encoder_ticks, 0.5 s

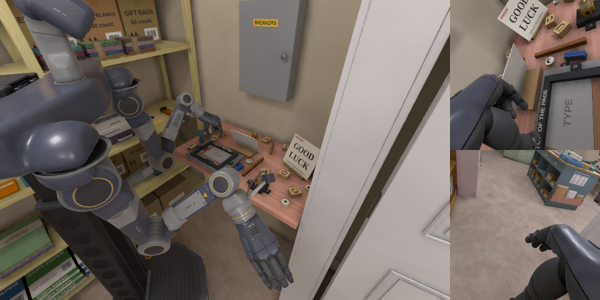R joints -29 18 29 113 -49 -95 66, 461 -319 133, 33 -9 -94, 14 -98 14, 96, tips 15 -12 123, 21 106 124, 4 106 125, -13 107 122, -28 104 102. L joints 16 15 27 117 27 -102 -51, 410 348 114, 11 7 -99, -95 30 -8, 21, tips 14 -22 124, 15 -73 126, 7 -44 74, -10 -40 66, -21 -39 59. Torso joints 597. Base. Camera 304 -566 672, 14 80 -58, 98 -19 -4
1721,2250,2378,3337,1485,964,2794,96,15,-12,123,21,106,124,4,106,125,-13,107,122,-28,104,102,2228,2218,2359,3383,2354,883,1471,21,14,-22,124,15,-73,126,7,-44,74,-10,-40,66,-21,-39,59,597,0,0,2048

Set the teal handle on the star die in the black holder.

1721,2249,2378,3337,1485,965,2794,96,15,-12,123,21,106,124,4,106,125,-13,107,122,-28,104,102,2313,2286,2448,3359,2270,835,1517,21,15,-22,124,15,-72,126,7,-44,74,-10,-40,66,-21,-39,59,597,0,0,2048
